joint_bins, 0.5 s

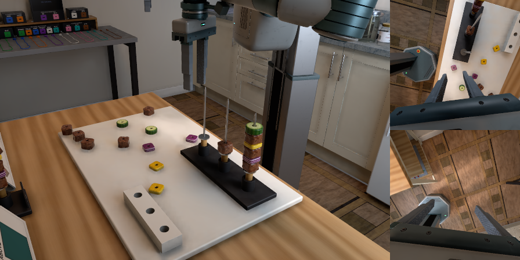R joints -19 128 25 123 -58 72 -130, 450 -369 293, 0 0 -100, -14 -99 0, 128. L joints 101 83 -88 129 -81 99 0, 405 439 202, -1 1 -100, 73 68 0, 50. Torso joints 723. Base. Camera 591 1272 496, -20 -87 -46, -98 21 1

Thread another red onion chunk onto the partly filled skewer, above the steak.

128 128 128 128 128 128 128 255 85 125 108 130 82 84 164 99 128 128 128 128
